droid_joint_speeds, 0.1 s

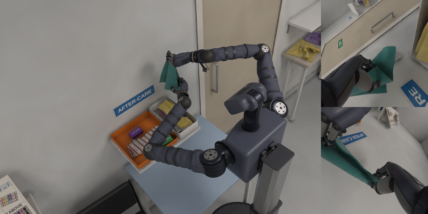R joints 125 34 -95 100 60 -38 -36, 636 -30 776, 100 -4 -5, 3 98 -19, 0, tips 16 42 123, 21 57 126, 4 54 125, -12 50 121, -27 51 110. L joints 76 28 -67 114 23 -58 -33, 614 -12 576, 99 7 -14, -5 99 14, 28, tips 15 -25 124, 21 -68 125, 4 -68 125, -13 -68 122, -27 -70 109. Torso joints 876. Base. Camera -460 776 1763, 60 -37 -71, -63 -77 -13

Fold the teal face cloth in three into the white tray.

[0.00, 0.00, 0.00, 0.00, 0.00, 0.00, 0.00, 1.00, 0.000, 0.000, 0.000, 0.000, 0.000, 0.000, 0.000, 0.000, 0.000, 0.000, 0.000, 0.000, 0.000, 0.000, 0.000, 0.00, 0.00, 0.00, 0.00, 0.00, 0.00, 0.00, 0.76, -0.010, 0.014, 0.000, 0.000, 0.000, 0.000, 0.000, 0.017, 0.000, 0.000, -0.025, 0.000, 0.000, -0.032, 0.000, 0.000, 0.000, 0.000, 0.00]
